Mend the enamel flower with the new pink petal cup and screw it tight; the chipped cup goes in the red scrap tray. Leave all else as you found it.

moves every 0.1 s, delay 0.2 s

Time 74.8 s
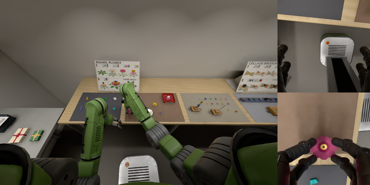C550 R483665347500600500497500400026t519480646i518522647m482521647r482479647e523622284 L448655311500600500600500504126t518574647i518426647m482426647r482574647e446616237

R540499499
R546499499
R549499498
R548499498
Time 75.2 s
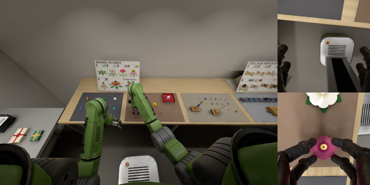C550 R499665346499600500497500400026t519480646i518522647m482521647r482479647e531624279 L448655311500600500600500504126t518574647i518426647m482426647r482574647e446616237

R542499499
R535499499
R526500499
R516500499
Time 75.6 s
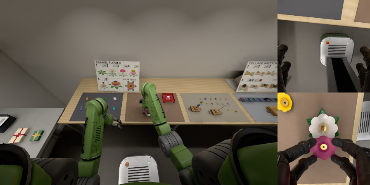C550 R515665346499600500497500400026t519480646i518522647m482521647r482479647e536624275 L448655311500600500600500504126t518574647i518426647m482426647r482574647e446616238

R507499499
R502499499
hold
hold
